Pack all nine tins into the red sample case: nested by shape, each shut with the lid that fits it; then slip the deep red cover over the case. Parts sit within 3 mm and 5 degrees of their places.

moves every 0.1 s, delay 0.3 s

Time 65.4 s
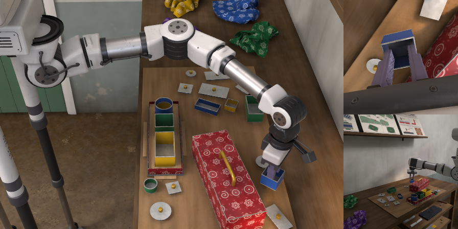C545 R570746437500600500442500418024e504676499

R454479533500489501500
R452486535500489501500
R451492535500490501500e467490547
R450496535500490501500
R450499536500490502500
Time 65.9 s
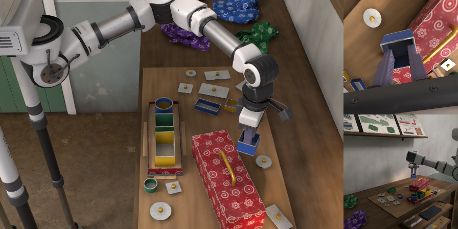C545 R552724449501600500458500409024e493661522

R450502536500490502500
R450505535499489501500
R450507535499489501500
R452510534500490501500
R457516531500491501500
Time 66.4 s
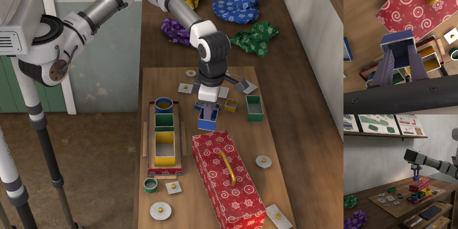C545 R523721470500600500479500402024e473656545

R463520526500492501500
R473523518500493501500
R484524511500494501500
R492520505
R497514502500499500500
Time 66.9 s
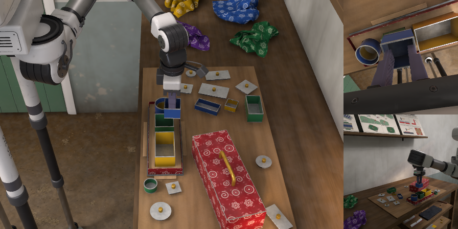C545 R499728488500600499497499400024e448656561

R499507500
R500502500
hold
hold
R500510500
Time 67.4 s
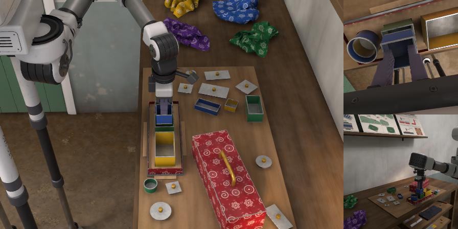C545 R495737491500600499502499400024e444660564

R500521500
R500526500
R500525500e507516501
R500521500
R500515500
R500509500
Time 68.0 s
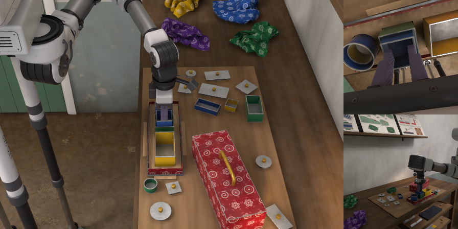C545 R495743491500600499502499400024e446663564

R500504500
hold
hold
R500500500500500500490
R500500500500500500490
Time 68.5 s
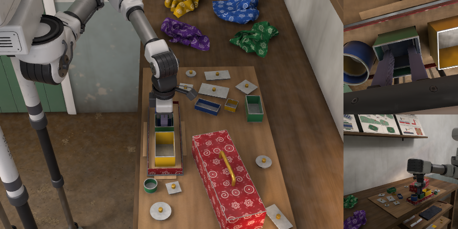C545 R495752491500600499502499400024e448668564

R500500500500500500490
hold
hold
R500500500500500500504
hold
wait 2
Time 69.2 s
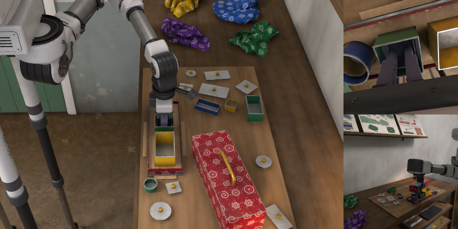C545 R495752491500600499502499400018e448668564

hold
R500485500
R501468501
R504453502
R511448503
R524461508500501500500
R539479513500501500539
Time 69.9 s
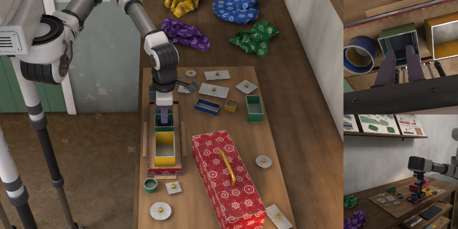C545 R495743491500600499502499400018e446664564

R552492517
R559498519
R561500520501501500500
R562500520
R562501521
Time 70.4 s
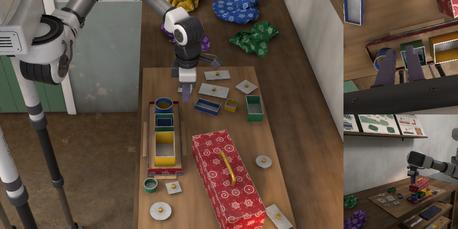C545 R514728497500600499501499400018e449658561

R562501521
R562500521500501499500
R560502520
R551511517
R538521513
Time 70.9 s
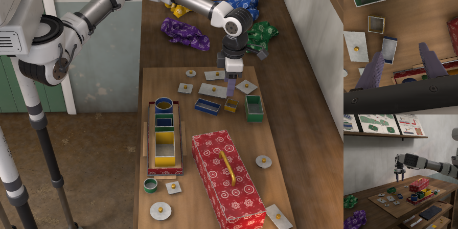C545 R548728508499600499500499400057e467662553

R523529508501501499500
R510533503
R503527501
R500518501
R500509500
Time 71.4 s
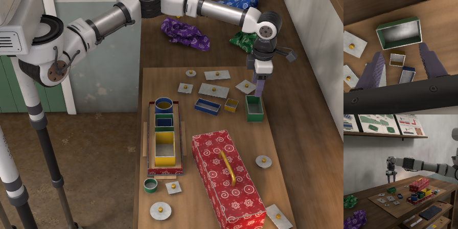C545 R568738515499600499499499400057e482671541

hold
hold
hold
R500508500
R500516500
R500519500
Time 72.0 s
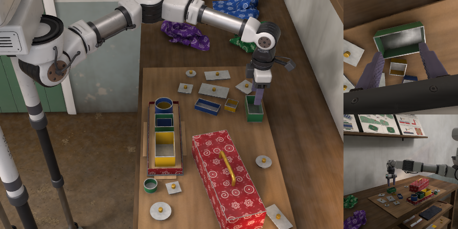C545 R569744515500600500499500400057e483675541

R500518500
R500514500
R500509500500500500512
R500505500
hold
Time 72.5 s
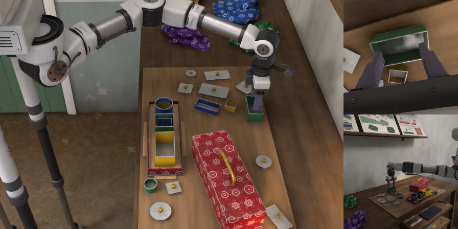C545 R569752515500600500499500400057e484679541

hold
hold
hold
hold
hold
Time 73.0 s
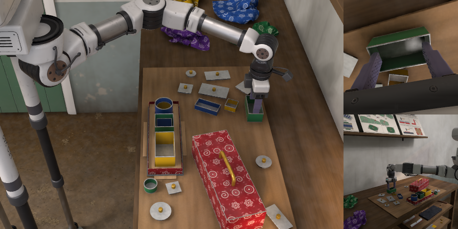C545 R569754515500600500499500400066e484680541

R499486499
R496472497
R487460491
R476457485
R465463477500499500500e479477516
R457473472
R453482468
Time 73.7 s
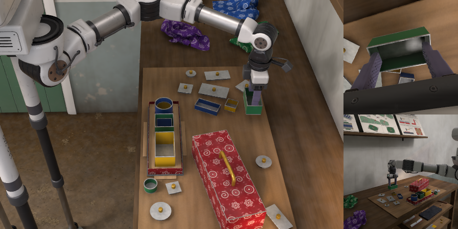C545 R565741512500600500499500400066e482674543

R451489467500499501500
R451494466
R450497466
R450499466499499501500
R450501466
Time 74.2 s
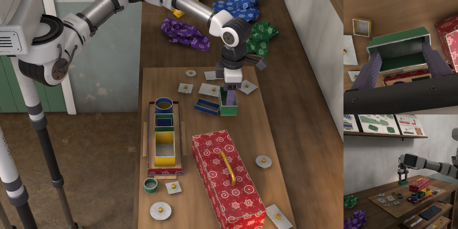C545 R541730496501600500500500400066e470663550

R450503466
R450504467500499501500
R454505469e503496497
R460508472e507501496
R468511478
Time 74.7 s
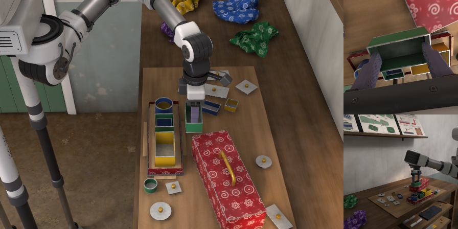C545 R514730478500600500501500400066e465658553

R476513484499499500500
R487513491
R495511497
R499506499
hold
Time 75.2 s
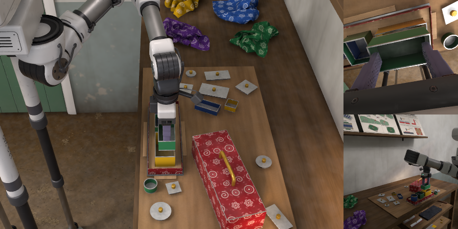C545 R496735466501600500503500400066e468657550

R500500500
hold
R500502500
R500510500
R500519500
R500525500
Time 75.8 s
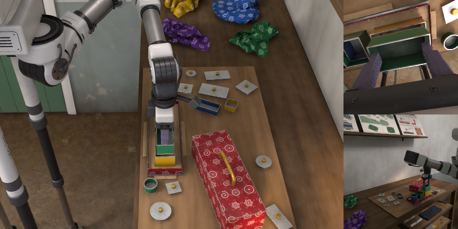C545 R495738466500600499503499400066e469658550

R500526500
R500521500
R500515500
R500509500
R500504500
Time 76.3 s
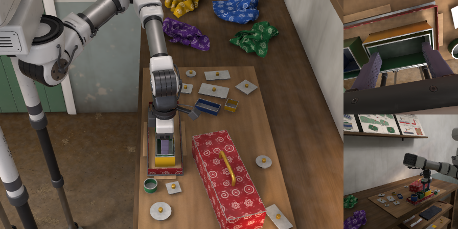C545 R495749466500600499503499400066e472663549

hold
hold
R501500500500500500490
R501500500500500500490
R500500500500500500490
hold
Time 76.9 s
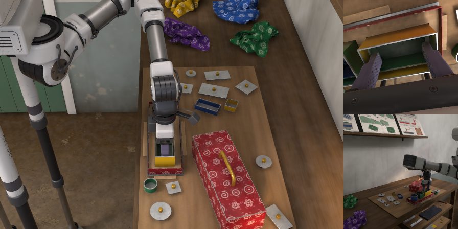C545 R495752466500600499503499400066e473665549

hold
R500500500500500500503
hold
hold
R500488500
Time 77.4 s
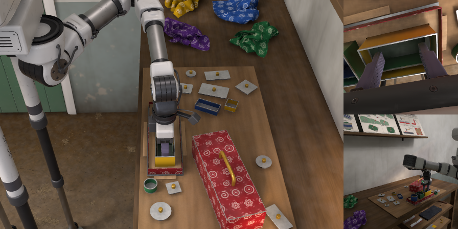C545 R496752466500600499503499400056e473665549

R500474500
R498461496
R496457490
R493467479
R489482467500500501460
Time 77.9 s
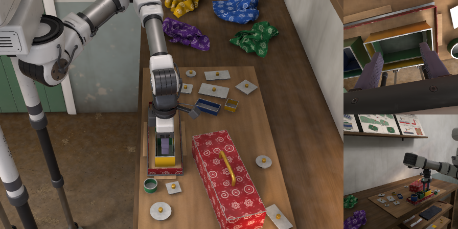C545 R495745465500600499503499400060e472662549

R485496456500500501460e534497465
R484505452500500500460e542516461
R485516459e538524464
R489526470500500500460e529520467
R494529483500500500469
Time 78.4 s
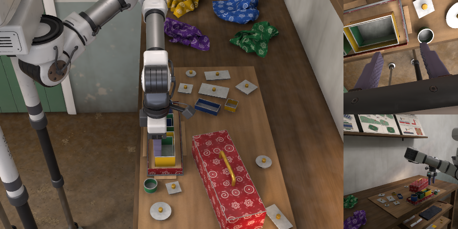C545 R490733449500600500503500400053e479654539

R497526492
R498519497
R500512500
R500506500
hold
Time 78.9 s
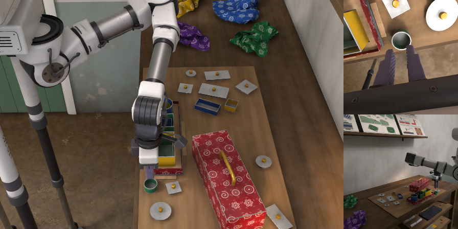C545 R485746437500600500503500400017e493664524

hold
R500500500
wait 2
R500508500
R501516500
R501519499
R500518500
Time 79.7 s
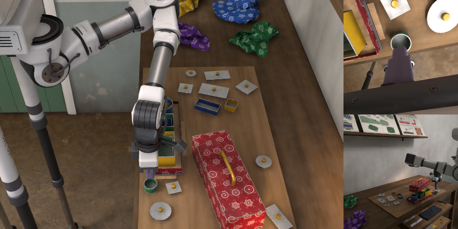C545 R485749437500600500503500400000e494666524

R500513500
R500508500500500500510
R500505500
hold
hold
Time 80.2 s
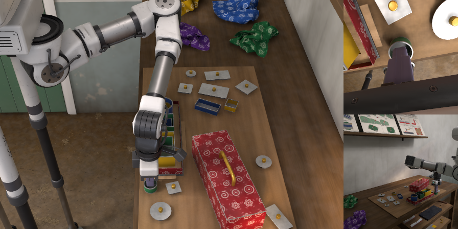C545 R485757437500600500503500400000e495671522

hold
hold
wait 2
R500486501
R501471504
R502460514
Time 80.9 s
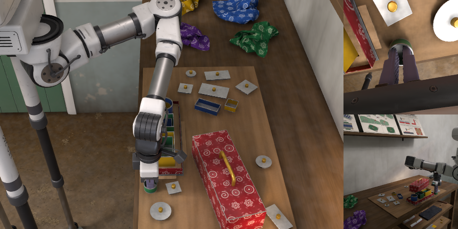C545 R485759437500600500503500400009e496672522

R503457526
R504463540
R505472550e453489551
R507482556
R507490558
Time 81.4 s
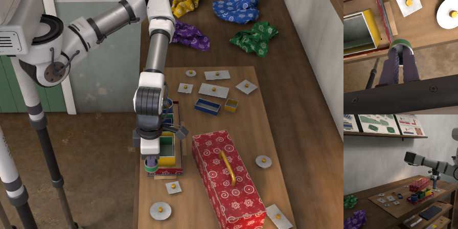C545 R486743443500600500503500400009e488662531

R507496558
R506499559500500500500
R507502559
R507503558
R507505553
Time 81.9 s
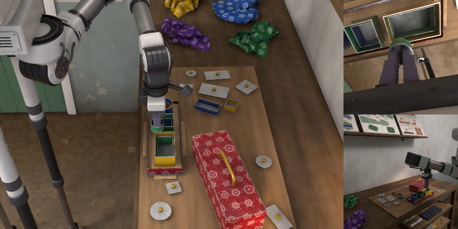C545 R490734473500600500503500400009e459659556

R506508547e464512511
R504512537
R503514527
R502513515
R501511506
